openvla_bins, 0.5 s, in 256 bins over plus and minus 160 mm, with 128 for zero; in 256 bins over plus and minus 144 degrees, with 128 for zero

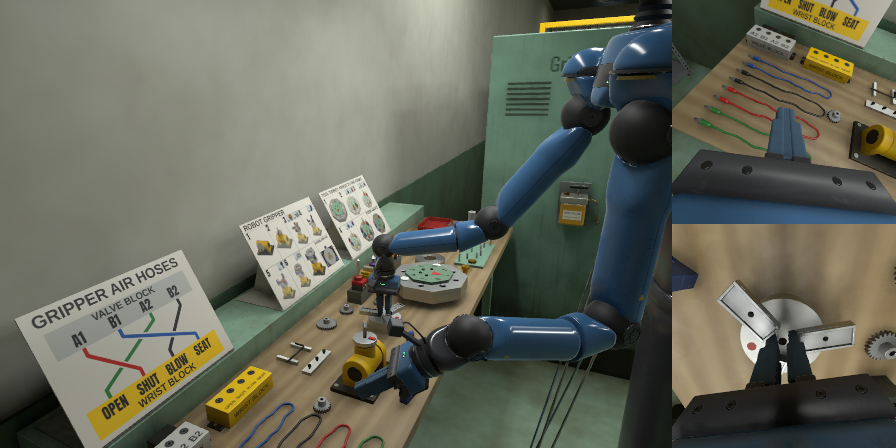R 154 281 1447, 3 96 29, -94 -7 33, 14. L 52 310 846, -79 52 33, 21 -29 94, 0. Base. Camera 1542, -3 -96 -29

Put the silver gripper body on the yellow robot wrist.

128 106 122 128 128 128 68 128 128 128 128 128 128 0 128 128 128
